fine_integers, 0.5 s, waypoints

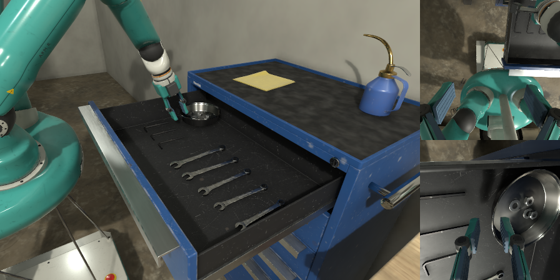R 540 -69 53, 36 0 -93, 93 0 36, 31. L 370 93 390, 0 0 -100, 0 -100 0, 96. Camera 171 -805 431, 48 71 -51, 84 -55 3
54003,-6892,5346,20208,20266,3730,3075,37044,9267,38997,31396,8,3,9600

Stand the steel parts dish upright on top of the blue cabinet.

54912,-6854,3558,20190,20263,3748,3075,37072,9267,38987,31395,9,1,9600
